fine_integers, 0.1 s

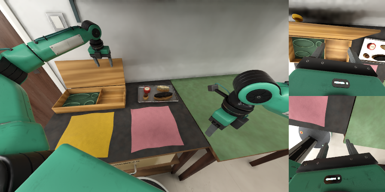R 420 -161 162, -1 0 -100, 75 -66 0, 60. L 629 501 240, 22 11 -97, 37 -93 -2, 78. Camera 133 30 522, 70 26 -67, 35 -94 0
41974,-16126,16244,-28587,-13005,106,5982,62940,50127,23969,-30031,-5717,-3722,7830

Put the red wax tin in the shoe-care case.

41946,-16101,16261,-28582,-13009,105,5982,64859,45533,21576,-30353,-5087,-3078,7831
